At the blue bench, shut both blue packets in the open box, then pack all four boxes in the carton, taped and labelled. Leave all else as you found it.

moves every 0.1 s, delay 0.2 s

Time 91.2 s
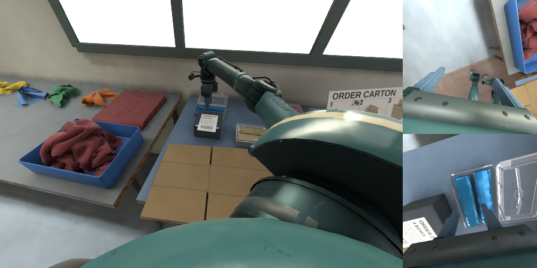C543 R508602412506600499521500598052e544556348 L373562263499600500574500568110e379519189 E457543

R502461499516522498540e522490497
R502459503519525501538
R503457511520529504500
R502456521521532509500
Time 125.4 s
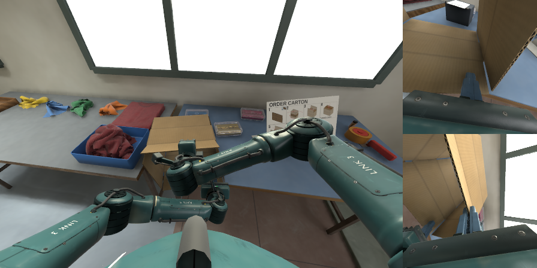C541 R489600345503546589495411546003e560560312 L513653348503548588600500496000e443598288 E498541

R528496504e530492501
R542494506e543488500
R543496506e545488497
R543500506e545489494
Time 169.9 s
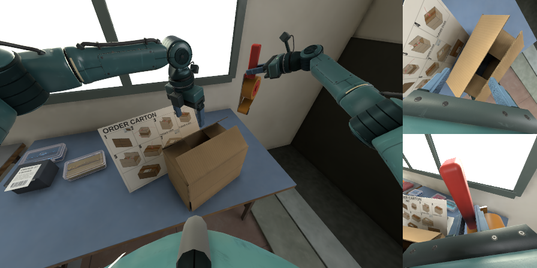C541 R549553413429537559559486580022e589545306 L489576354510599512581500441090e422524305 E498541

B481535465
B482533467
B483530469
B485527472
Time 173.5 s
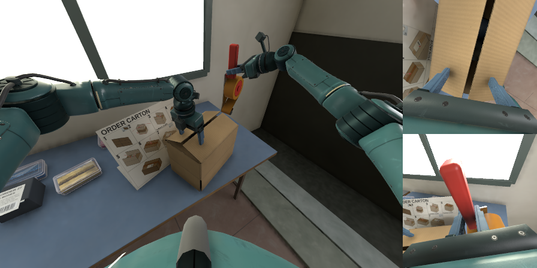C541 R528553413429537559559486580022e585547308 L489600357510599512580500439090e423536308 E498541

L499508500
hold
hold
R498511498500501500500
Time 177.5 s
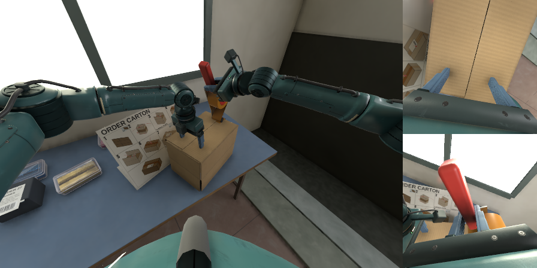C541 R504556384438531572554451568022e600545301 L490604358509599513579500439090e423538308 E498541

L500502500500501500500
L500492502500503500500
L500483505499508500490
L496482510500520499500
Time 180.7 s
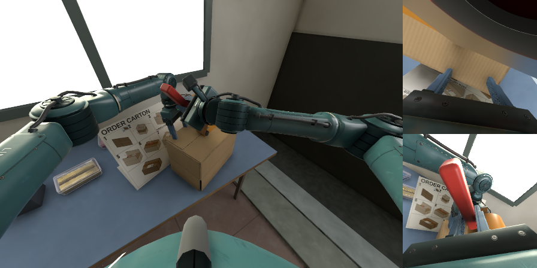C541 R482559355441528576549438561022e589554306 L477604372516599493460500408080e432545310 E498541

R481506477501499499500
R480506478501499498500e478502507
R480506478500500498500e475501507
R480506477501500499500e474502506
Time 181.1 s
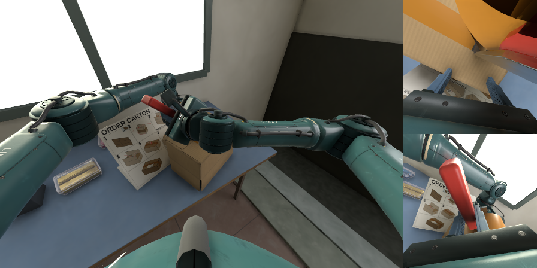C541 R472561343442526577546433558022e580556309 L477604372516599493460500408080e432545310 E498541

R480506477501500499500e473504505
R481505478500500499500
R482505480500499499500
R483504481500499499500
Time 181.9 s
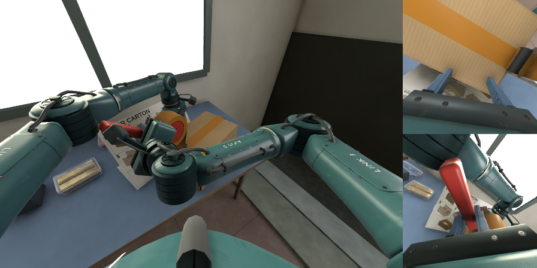C541 R457563324444524579542426552022e557558313 L477604372516598493460500408080e432545310 E498541

R496501496
R499499499502500499500
R500499501
hold
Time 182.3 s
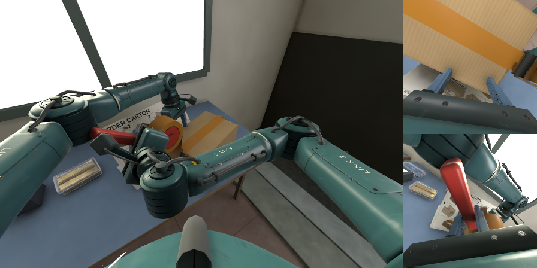C541 R454565321444525579542426553022e552559313 L477604372516598493460500408080e432545310 E498541

hold
hold
R500500502501500499500
R500500503
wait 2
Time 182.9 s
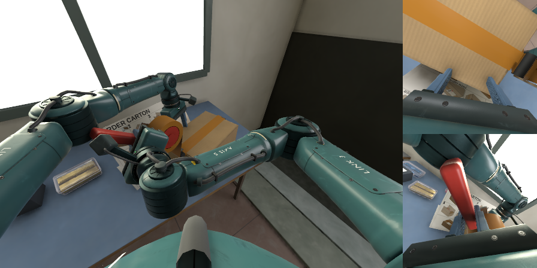C541 R454565321444525579542426553022e552559313 L477604372516598493460500408080e432545310 E498541

hold
R500500502
R500502502501500499500
R500507501502500498500e499499500
R500510501e499500500
R500509502503500498500e500501500
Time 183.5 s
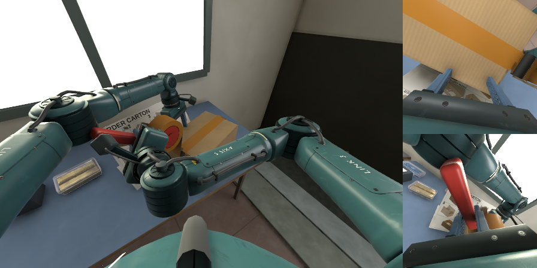C541 R454565321444524579542426552022e552559313 L477604372516598493460500408080e432545310 E498541

R502509504504500497500e502501500
R504508506504501496500e502500500
R505506506e503497501
hold
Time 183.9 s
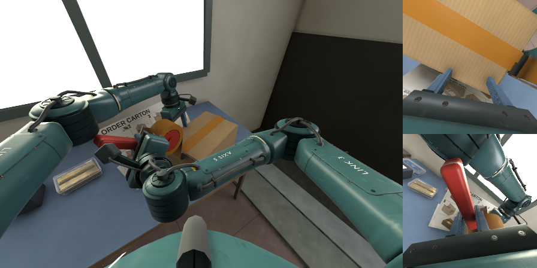C541 R454570321444524579540424551022e553560312 L477604372516598493460500408080e432545310 E498541

hold
R501499504
hold
R502502504504500497500
R502509504505500496500
R503515505506501496500
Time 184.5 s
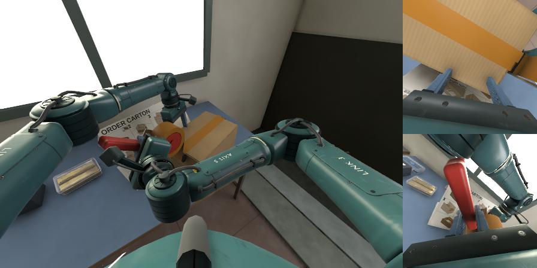C541 R455572322444524580540424551023e553560312 L477604372516598493460500408080e432545310 E498541

R503517505506501496500
R503517504506500495500
R503516505506501495500
R505510508503501497500
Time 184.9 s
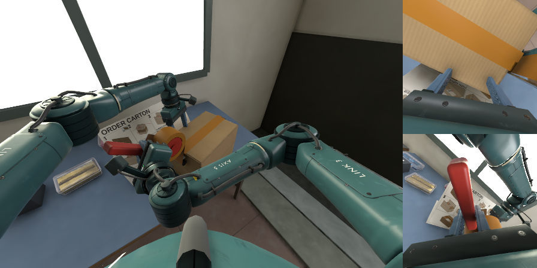C541 R455577322445522580538421548024e554563312 L477604372516598493460500408080e432545310 E498541

R508499511499501501500
R510492513496501503500
R510489514495501504500e516492502
R510488514494501504500e516493501
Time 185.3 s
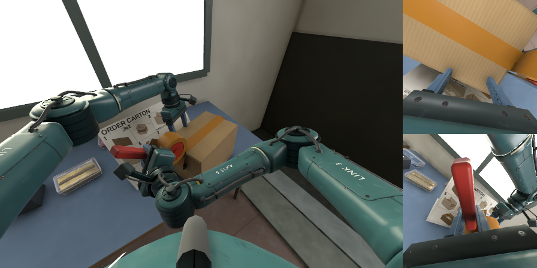C541 R456581324444523580539422549025e556565311 L477604372516598493460500408080e433545310 E498541

R511489515493502504500e517493501
R507491510495502503500
R499495500499502501500
R492497492
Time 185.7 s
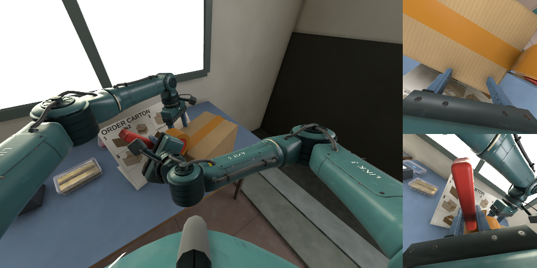C541 R460576328441527576545433559025e564563311 L477604372516598493460500408080e433545310 E498541

R489497488
R492497490500500500500
hold
R499499500
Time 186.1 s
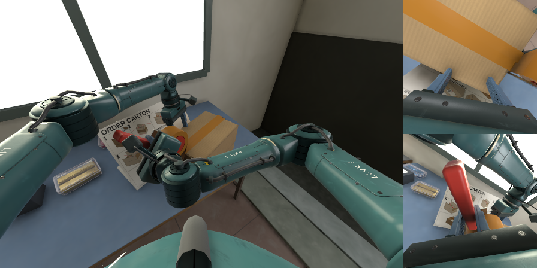C541 R457575325442528577547435559022e559564311 L477604372516598493460500408080e432545310 E498541

hold
hold
hold
R501485502500500501500 L500495500
R502471504498500502500e502484504 L500483500
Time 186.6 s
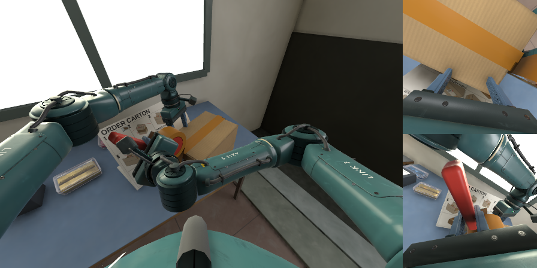C541 R456574324442528576548436560022e558564311 L477604372516598493460500408080e432545310 E498541

R503465503498500502500e503479505 L500472500
R503465502499500502500e502481504 L500470499
R504466504498500502500e503483503 L500470500
R505466506498500502500e506484503 L500469501
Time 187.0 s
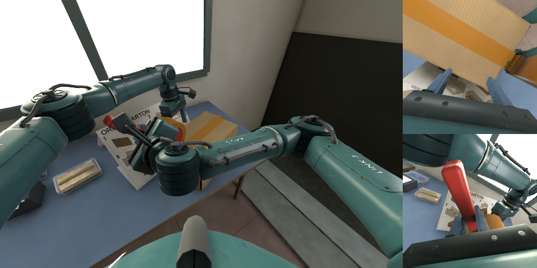C541 R457563325441529575550440562022e559559312 L477596372516598493460500408080e432542310 E498541

R511467509498500502500e513484502 L501467500
R518467513498500503500e520487500 L501465500
R525470517498500503500e530488498 L500466500
R529473520497500503500 L500471500
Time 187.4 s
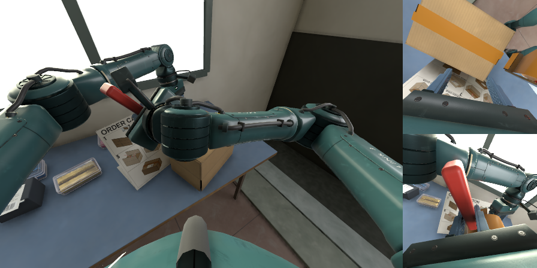C541 R461548328440531574552445566022e562551313 L477581372516598493460500408080e432535309 E498541

R530473521497500503500 L500483500
R527475519498500502500
R517484512499500501500
hold
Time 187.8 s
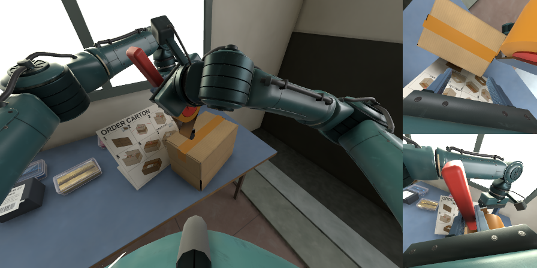C541 R474536337438532572554452569022e575547311 L477572372516598493460500408080e435529309 E498541

hold
hold
hold
R500499500
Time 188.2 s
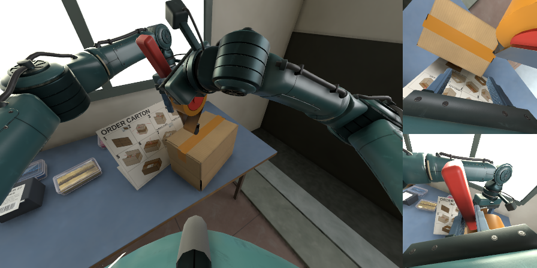C541 R476534339438533571555453569022e579546310 L477572372516598493460500408080e435529309 E498541

B501499501
B502496503
B504493506
B506489510
B508485514
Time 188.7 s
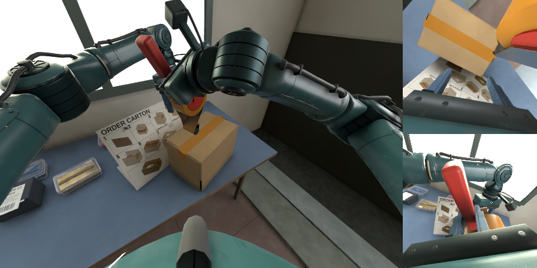C541 R476534339438533571554453569022e579546310 L477572372516598493460500408080e435529309 E498541

B510482517
B512479519
B514476522
B516473524
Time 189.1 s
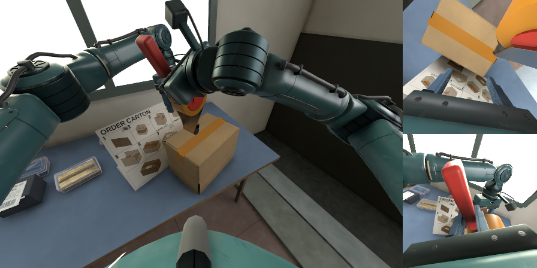C541 R476534339438532571555453569022e579546309 L477572372516598493460500408080e435529309 E498541

B518470527
B519468529
B520467531
B520466532
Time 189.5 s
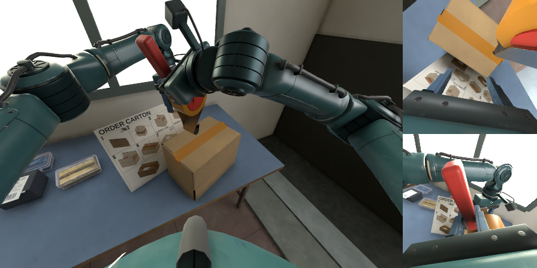C541 R476534339438533571555453569022e578546308 L477572372516598493460500408080e434529309 E498541

B521464533
B522463533
B522463534
B522463535
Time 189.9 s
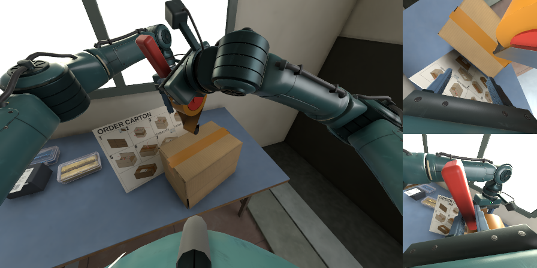C541 R476534339438533571555453569022e578546308 L477572372516598493460500408080e434529309 E498541

B522463534
B522463533
B521464533
B520466531
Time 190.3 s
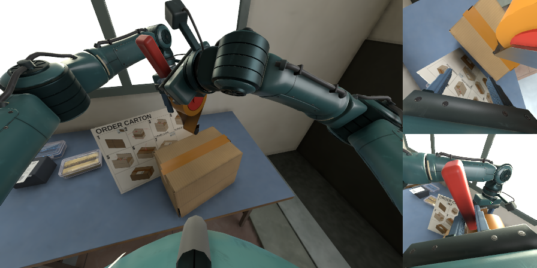C541 R476534339438533571555453569022e578546308 L477572372516598493460500408080e434529309 E498541

B519468529
B518470528
B516473526
B514475523
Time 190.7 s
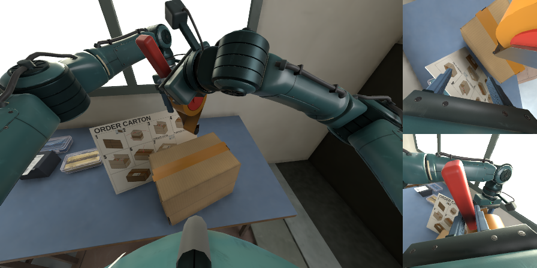C541 R476534339438533571555453569022e579546310 L477572372516598493460500408080e435529309 E498541

B513478520
B511481517
B509484514
B507488511
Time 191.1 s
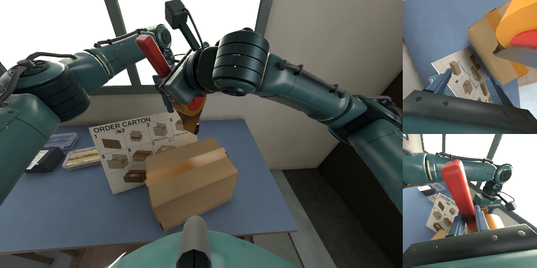C541 R476534339438532571555453569022e579546310 L477572372516598493460500408080e435529309 E498541

L500499499 B505491508
B503495505
hold
hold
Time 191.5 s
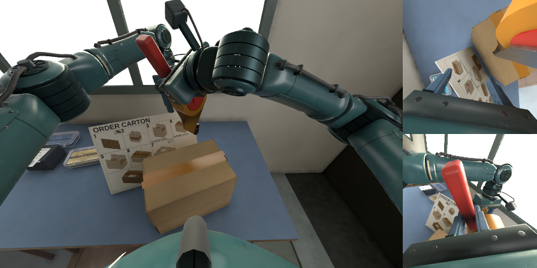C541 R476534339438533571555453569022e579546310 L477572372516598493460500408080e435529309 E498541

R507506502502496495500
R515514506504491490500
R522522509505488486500
R525527509506486483500
